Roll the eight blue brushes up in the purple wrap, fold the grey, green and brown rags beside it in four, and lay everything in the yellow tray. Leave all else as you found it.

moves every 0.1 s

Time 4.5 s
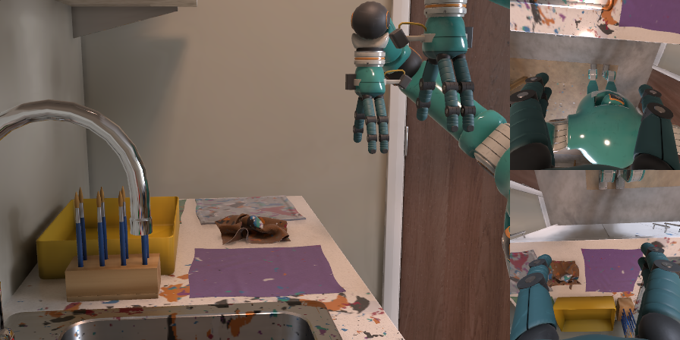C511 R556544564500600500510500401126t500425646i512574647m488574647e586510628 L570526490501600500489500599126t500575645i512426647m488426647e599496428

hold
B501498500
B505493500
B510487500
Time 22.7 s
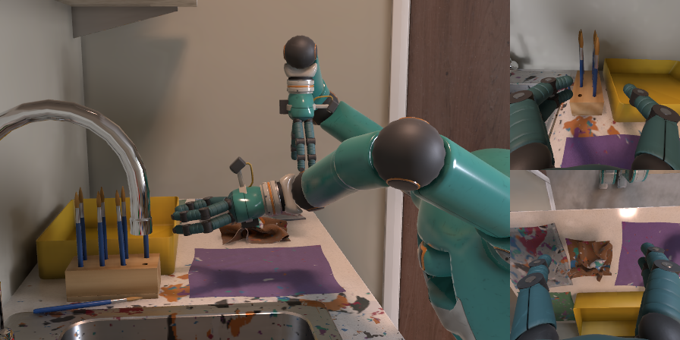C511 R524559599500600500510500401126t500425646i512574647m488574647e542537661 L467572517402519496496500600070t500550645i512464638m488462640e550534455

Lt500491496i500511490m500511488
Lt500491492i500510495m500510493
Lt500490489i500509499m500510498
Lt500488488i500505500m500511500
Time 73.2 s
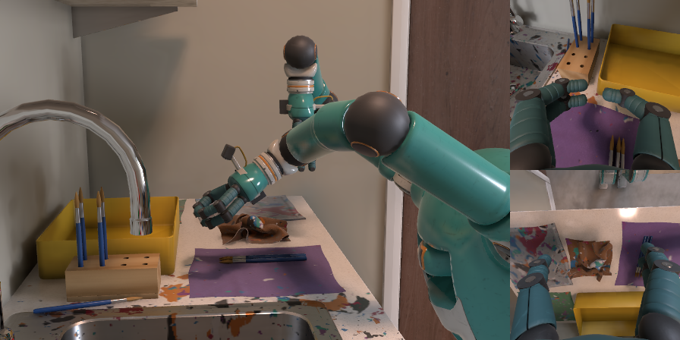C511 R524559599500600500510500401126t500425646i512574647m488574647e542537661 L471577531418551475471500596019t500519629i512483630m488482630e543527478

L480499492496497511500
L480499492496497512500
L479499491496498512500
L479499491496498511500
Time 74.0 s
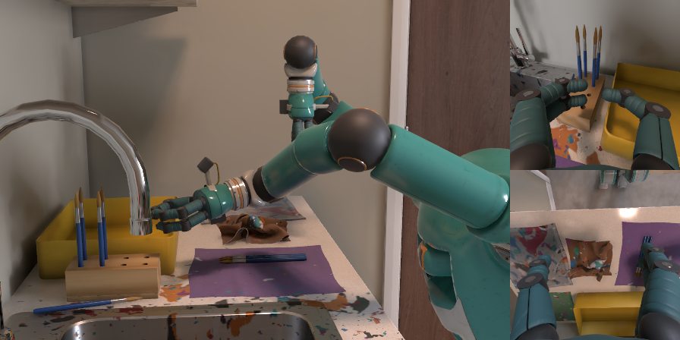C511 R524559599500600500510500401126t500425646i512574647m488574647e542537661 L452575523409519464464501593019t500519629i512483630m488482630e538534484

L480500492497498508500
L481499493497498507500
L482500492498499506500
L483500492498499505500
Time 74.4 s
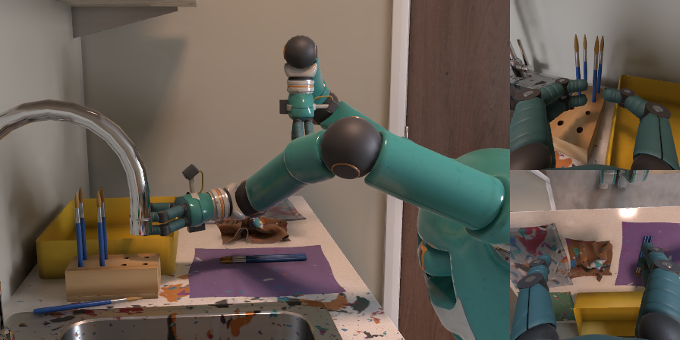C511 R524559599500600500510500401126t500425646i512574647m488574647e542537661 L444574520408507461461501592019t500519629i512483630m488482630e536537487

L485500493499499503500
L487500495
L487500495
L488501495
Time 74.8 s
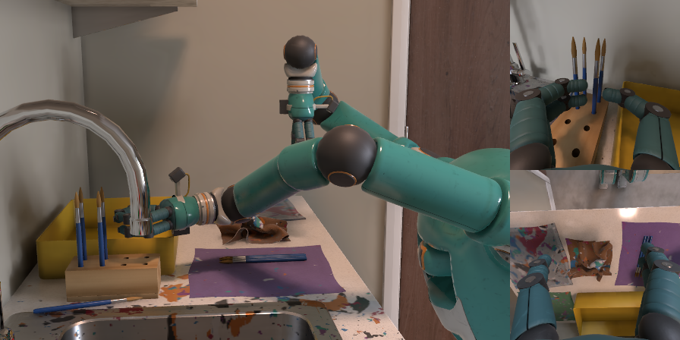C511 R524559599500600500510500401126t500425646i512574647m488574647e542537661 L437574517408504460460500592019t500519629i512483630m488482630e535540488

L489501495
L490500496
L491500496
L493500497
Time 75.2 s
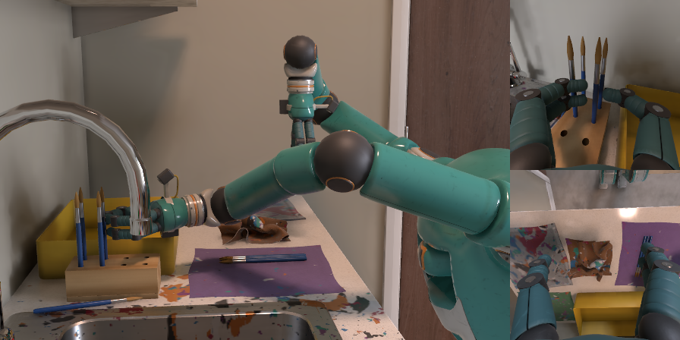C511 R524559599500600500510500401126t500425646i512574647m488574647e542537661 L433575515408504460460500592019t500519629i512483630m488482630e534542488

hold
hold
hold
Lt500495500i500505500m500505500
hold
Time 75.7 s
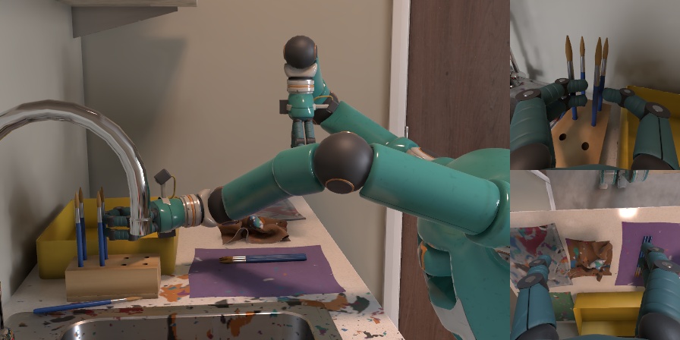C511 R524559599500600500510500401126t500425646i512574647m488574647e542537661 L432575514408504460460500592017t500517629i512484630m488483630e534543489

Li500505500
Lt500497500i500505500m500505500
Lt500497500i500505500
Lt500497500i500505500m500505500
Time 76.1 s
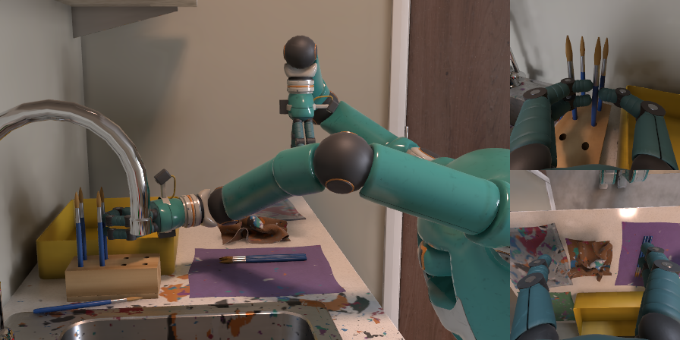C511 R524559599500600500510500401126t500425646i512574647m488574647e542537661 L432575514408504460460500592006t500513630i512490631m488489630e534543488

Lt500501500i500501500m500505500
Lt500500499i500501499m500500499
Lt500497498i500502499m500500499
Lt500496498i500502499
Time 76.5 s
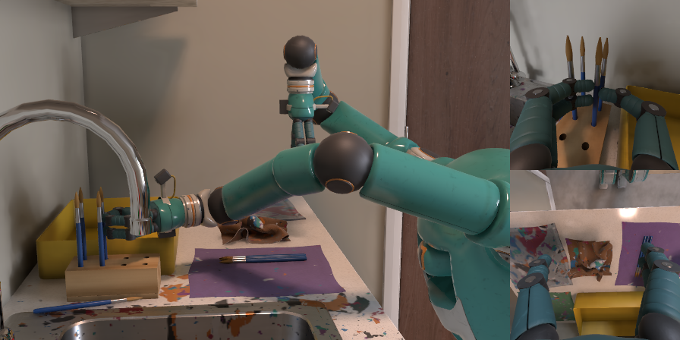C511 R524559599500600500510500401126t500425646i512574647m488574647e542537661 L432575514408504460460500592005t500513630i512491631m488490630e534543488

Lm500501499
Lm500502499
Li500503499
hold
hold
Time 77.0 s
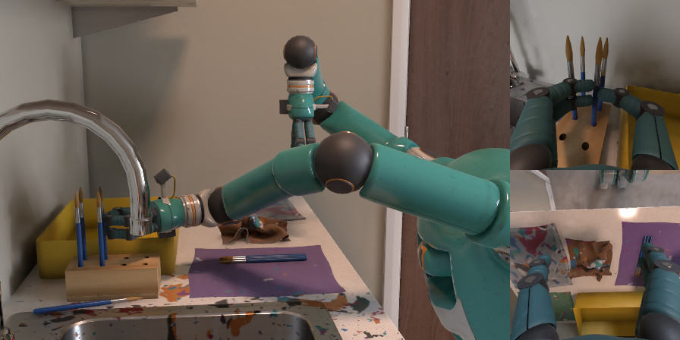C511 R524559599500600500510500401126t500425646i512574647m488574647e542537661 L432575514408504460460500592003t500512629i512492631m488491630e534543488

Lt500499499i500501499m500501500
Lt500501500i500499500m500499500
Lt500502500i500498500m500498500
Lt500503500i500496500m500496500
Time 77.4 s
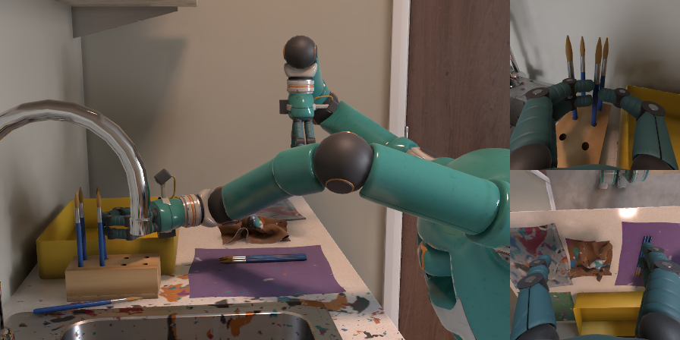C511 R524559599500600500510500401126t500425646i512574647m488574647e542537661 L432575514408504460460500592006t500513629i512491631m488490630e534543488

Lt500505500i500493500m500494500
hold
Lm500497501
hold
hold
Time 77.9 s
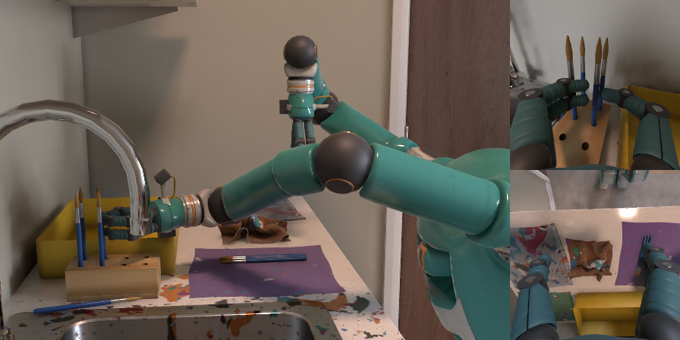C511 R524559599500600500510500401126t500425646i512574647m488574647e542537661 L432575514408504460460500592016t500517629i512484631m488485631e534543488

hold
L499500500
L498500500
L498501499
hold
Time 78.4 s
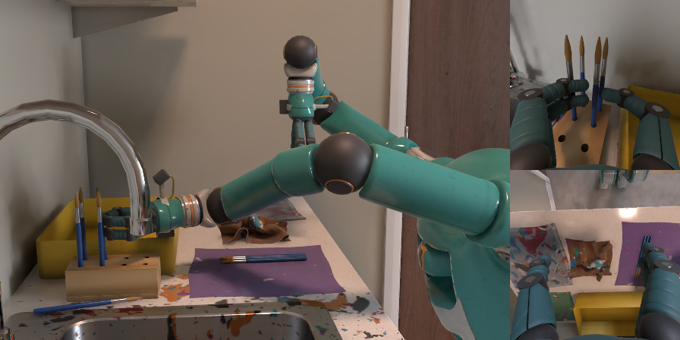C511 R524559599500600500510500401126t500425646i512574647m488574647e542537661 L431575514408504460460500592016t500517629i512484631m488484631e533543489

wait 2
Lt500494500i500505500m500505500
hold
Li500505500m500505500
Lt500497501i500505500m500505500
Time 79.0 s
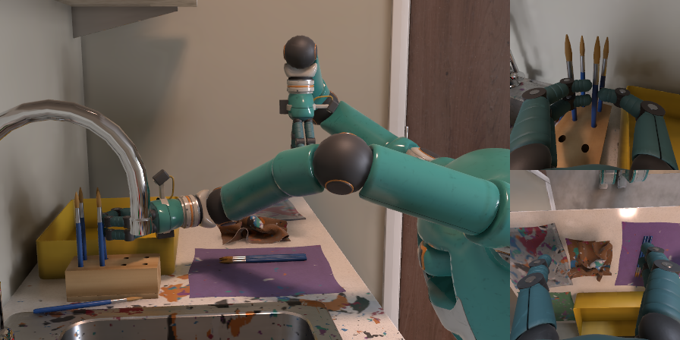C511 R524559599500600500510500401126t500425646i512574647m488574647e542537661 L431575514408504460460500592006t500512629i512489631m488489631e533543489

Lt500497501i500505500m500505500
Lt500502500i500503500m500500499
Lt500499498i500501498m500502498
Li500501498
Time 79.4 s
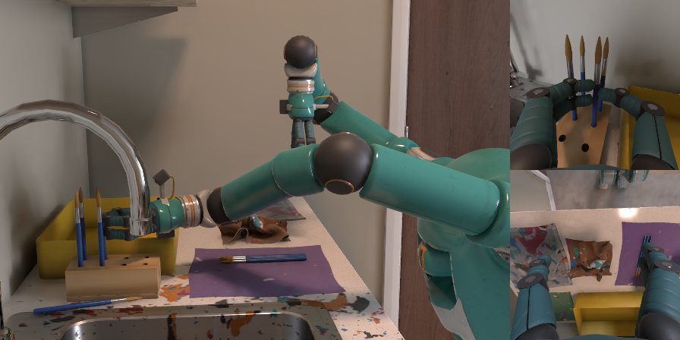C511 R524559599500600500510500401126t500425646i512574647m488574647e542537661 L432575514408504460460500592005t500513630i512492631m488491631e533543489

Lt500496498i500501499
Lt500497499
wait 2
Lt500499500m500501500
Lt500500499i500501500m500501500
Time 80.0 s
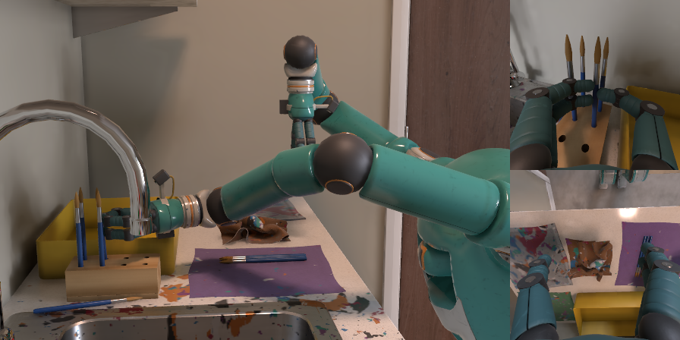C511 R524559599500600500510500401126t500425646i512574647m488574647e542537661 L432575514408504460460500592004t500512629i512491631m488491631e533543489

Lt500502500i500498500m500498500
Lt500503500i500497500m500497500
Lt500504500i500495500m500495500
Lt500504500i500494500m500494500
hold
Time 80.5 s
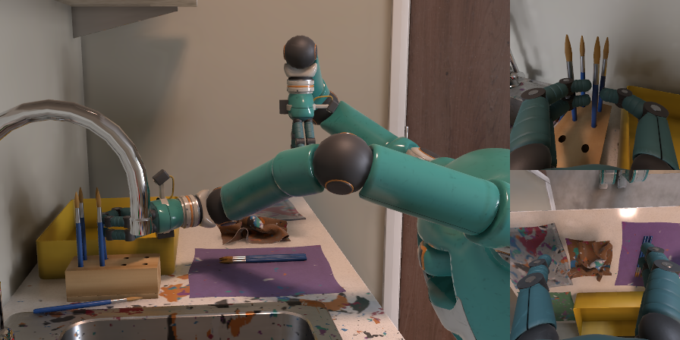C511 R524559599500600500510500401126t500425646i512574647m488574647e542537661 L431575514408504460460500592013t500516629i512487631m488486631e533543489

hold
hold
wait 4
L499499500
L498499499501500499500
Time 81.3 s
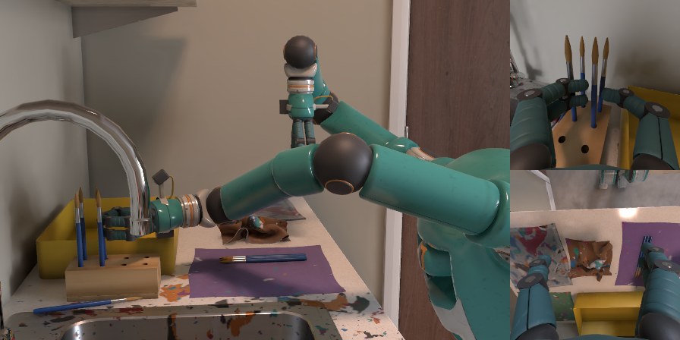C511 R524559599500600500510500401126t500425646i512574647m488574647e542537661 L431575514408504460460500592017t500517629i512484631m488483631e533543489

L497500499501500498500
hold
hold
hold
Lt500495500i500504500m500504500
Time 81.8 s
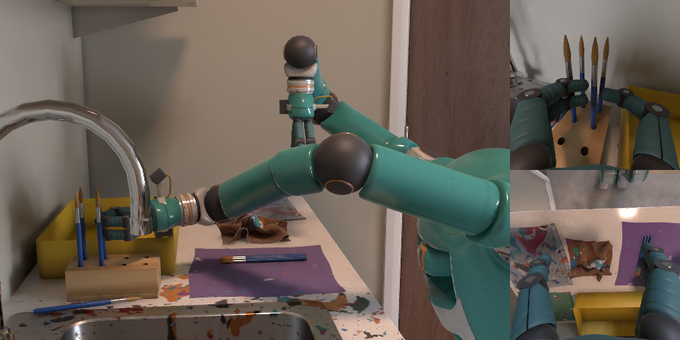C511 R524559599500600500510500401126t500425646i512574647m488574647e542537661 L431575514408506460460500592016t500517629i512484631m488484631e533543488

Lt500494500i500505500m500505500
Li500505500m500505500
Lt500497500i500505500m500505500
Lt500502500i500505500m500505500
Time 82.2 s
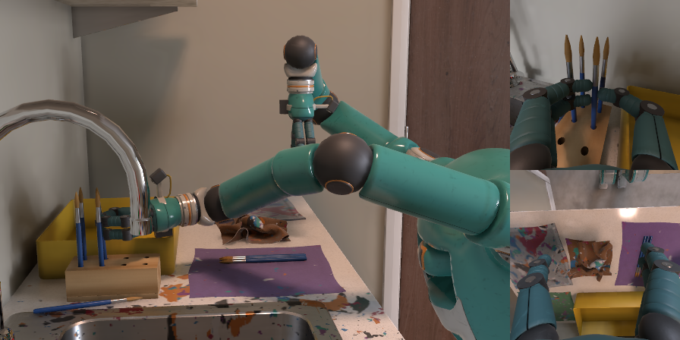C511 R524559599500600500510500401126t500425646i512574647m488574647e542537661 L431575514408506460460500592006t500512630i512489631m488489631e533543488

Lt500501500i500501500m500500499
Lt500498498i500501498m500501498
Li500500499m500500499
Lt500497499i500501499m500502500
